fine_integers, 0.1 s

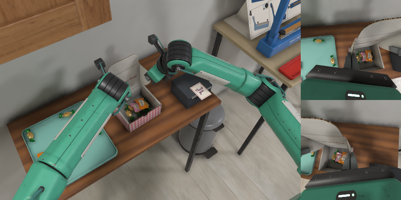R 718 -87 939, 51 16 -85, 30 -95 0, 1. L 716 71 941, 51 -16 -84, -31 -95 0, 1. Base. Camera 206 261 1651, 48 -33 -81, -56 -83 0
71794,-8708,93922,-29059,-4546,-8398,115,71616,7130,94135,29006,-4674,8457,112,0,0,0

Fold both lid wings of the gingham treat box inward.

71243,-8170,93783,-29539,-2499,-9120,44,71180,6617,93854,29536,-2670,9175,0,5,-17,-3
